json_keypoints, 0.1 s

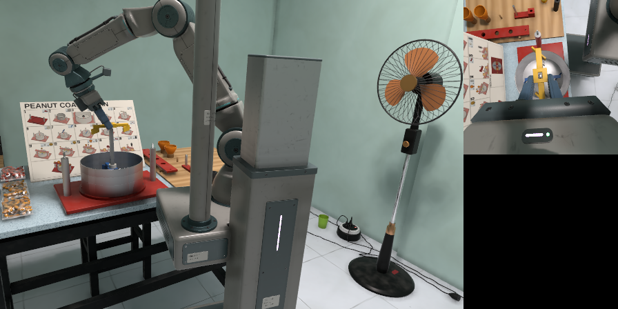R 350 350 241, 11 -47 -87, -97 -23 0, 27. Base. Camera -785 360 489, 89 -36 -29, -35 -93 7
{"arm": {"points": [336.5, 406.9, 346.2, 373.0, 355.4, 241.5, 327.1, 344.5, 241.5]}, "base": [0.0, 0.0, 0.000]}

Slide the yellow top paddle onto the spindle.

{"arm": {"points": [336.2, 406.6, 340.1, 367.9, 353.9, 235.4, 331.6, 345.3, 235.4]}, "base": [0.0, 0.1, 0.000]}
